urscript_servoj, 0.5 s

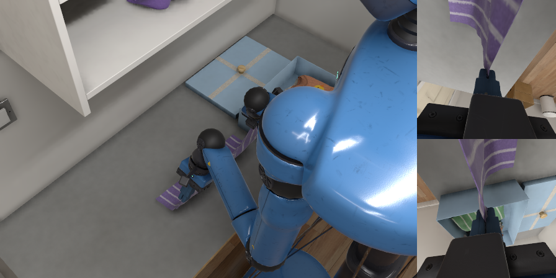R joints -17 -8 112 -24 -102 -80, 398 -211 172, 13 -38 -92, 99 5 12, 6. L joints -26 -5 109 -24 -106 -72, 400 159 172, 13 37 -92, -99 5 -11, 2. Torso joints 836. Base. Camera -82 649 1333, 39 -48 -79, -77 -64 1
servoj([-0.2958, -0.1417, 1.9590, -0.4170, -1.7850, -1.3939]) # right
rq_move(239) # right
servoj([-0.4470, -0.0856, 1.9030, -0.4175, -1.8437, -1.2640]) # left
rq_move(249) # left
set_torso([0.836])
set_base([0.000, 0.000, 0.0000])

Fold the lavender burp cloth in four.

servoj([-0.3262, -0.2200, 1.9586, -0.3988, -1.7695, -1.3287]) # right
rq_move(254) # right
servoj([-0.4860, -0.1595, 1.9065, -0.3911, -1.8355, -1.1921]) # left
rq_move(255) # left
set_base([0.000, 0.000, -0.0002])
